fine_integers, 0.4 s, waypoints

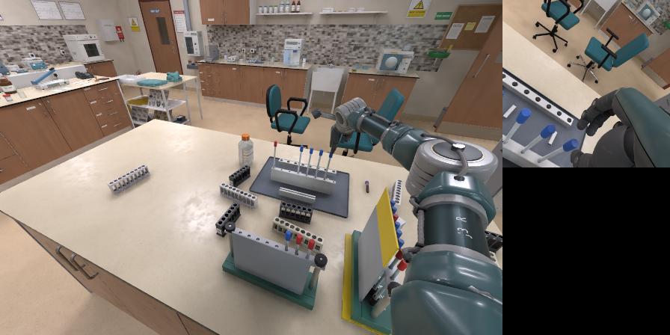R 596 -680 243, 5 -4 -100, 63 -78 6, 25, tips 15 27 125, 23 67 125, 6 67 125, -10 40 66, -21 39 59. Base. Head -29 35. Camera 131 -50 655, 71 -39 -58, -48 -88 0
59630,-67984,24284,29068,10298,482,2537,1489,2665,12451,2343,6691,12523,584,6712,12519,-979,4015,6611,-2123,3918,5929,0,0,0,-4988,6190

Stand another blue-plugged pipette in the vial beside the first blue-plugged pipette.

59816,-67705,21263,29019,10319,472,2521,1478,2647,12452,2346,6695,12521,519,6729,12453,-987,4003,6619,-2084,3914,5894,53,41,-1,-4968,6172
